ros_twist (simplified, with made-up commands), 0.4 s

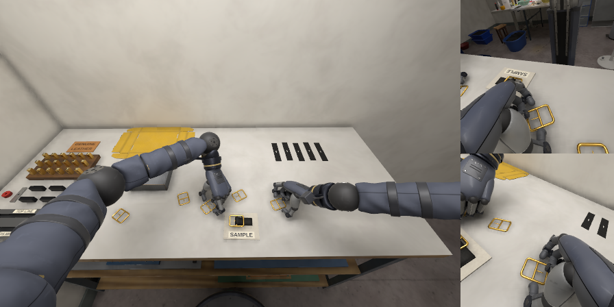R 437 -167 -2, -13 40 -91, 95 31 0, 27, tips 16 17 107, 16 76 108, 6 43 72, -10 40 62, -22 41 56. L 426 74 -1, -28 32 -91, 76 66 0, 28, tips 17 -17 107, 16 -76 108, 6 -43 72, -10 -41 61, -21 -39 56. Base. Head 0 46. Camera 131 0 573, 69 0 -72, 0 -100 0

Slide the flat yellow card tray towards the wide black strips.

right_twist: {linear: {x: 0.000, y: -0.001, z: 0.049}, angular: {x: 0.00, y: 0.00, z: 0.00}}
right_gripper: {position: 0.028}
right_thumb: {thumb_x: 0.000, thumb_y: 0.000, thumb_z: 0.000}
right_index: {index_x: 0.001, index_y: -0.001, index_z: -0.003}
right_middle: {middle_x: 0.000, middle_y: 0.000, middle_z: 0.005}
right_ring: {ring_x: 0.000, ring_y: 0.002, ring_z: 0.007}
right_little: {little_x: 0.000, little_y: 0.000, little_z: 0.004}
left_twist: {linear: {x: -0.001, y: 0.001, z: 0.049}, angular: {x: 0.00, y: 0.00, z: 0.00}}
left_gripper: {position: 0.028}
left_thumb: {thumb_x: 0.000, thumb_y: 0.000, thumb_z: 0.000}
left_index: {index_x: 0.000, index_y: 0.000, index_z: 0.000}
left_middle: {middle_x: 0.000, middle_y: 0.000, middle_z: 0.005}
left_ring: {ring_x: 0.000, ring_y: 0.000, ring_z: 0.006}
left_little: {little_x: 0.000, little_y: 0.000, little_z: 0.004}
cmd_vel: {linear: {x: 0.000, y: 0.000}, angular: {z: 0.000}}
head: {pan: 0.00, tilt: 0.00}
